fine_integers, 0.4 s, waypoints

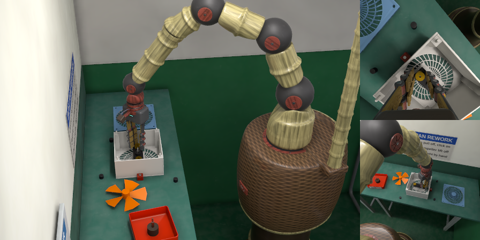R 499 -335 59, 0 0 -100, -54 84 0, 30. Base. Camera 961 1227 1344, -31 -75 -59, -92 38 0
49939,-33468,5917,-8768,30130,6,3011,0,0,0

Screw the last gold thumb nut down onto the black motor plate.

49952,-33482,5842,-21308,23077,52,1816,-11,7,1
